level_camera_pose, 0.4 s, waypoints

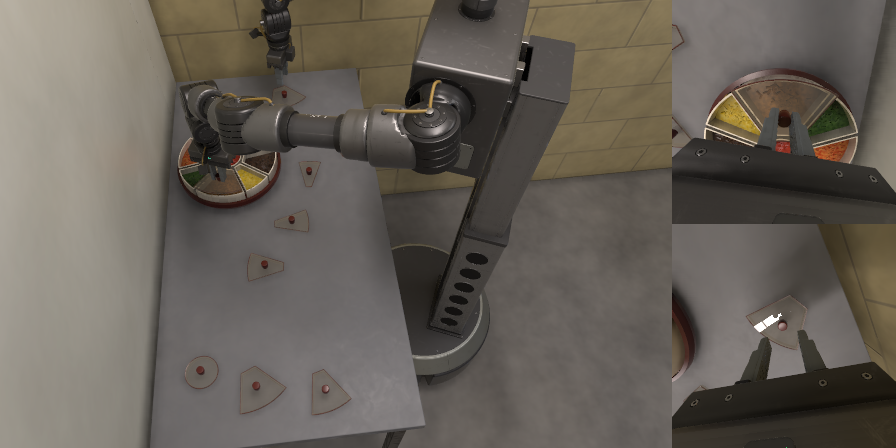R -176 1163 1314, 0 100 0, 24 0 97, 38. L -331 1165 914, -1 100 0, -97 0 25, 16. Base. Camera 1257, 0 84 54, 100 0 0
R456791578500600500524500597038 L417791479499600500403500525016 B500500500

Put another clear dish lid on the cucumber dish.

R456795578 L418792480500600500403500524000
